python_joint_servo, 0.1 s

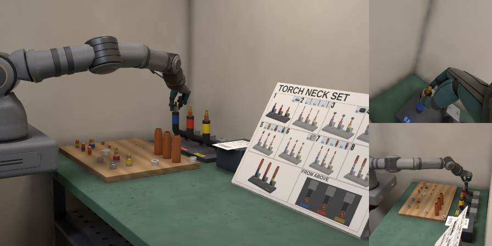R joints 21 78 71 58 117 -36 -152, 679 194 141, -5 43 -90, 98 18 3, 9, tips 13 23 105, 13 52 106, 5 37 55. Torso joints 571. Base. Camera -169 -1265 396, 51 84 -18, 86 -52 1
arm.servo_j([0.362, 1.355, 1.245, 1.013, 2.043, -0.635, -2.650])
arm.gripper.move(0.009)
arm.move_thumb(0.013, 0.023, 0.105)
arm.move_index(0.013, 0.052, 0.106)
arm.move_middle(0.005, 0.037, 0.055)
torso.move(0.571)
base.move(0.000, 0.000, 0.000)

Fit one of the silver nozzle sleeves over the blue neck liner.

arm.servo_j([0.360, 1.363, 1.241, 1.011, 2.039, -0.627, -2.651])
arm.gripper.move(0.000)
arm.move_thumb(0.013, 0.028, 0.103)
arm.move_index(0.014, 0.045, 0.104)
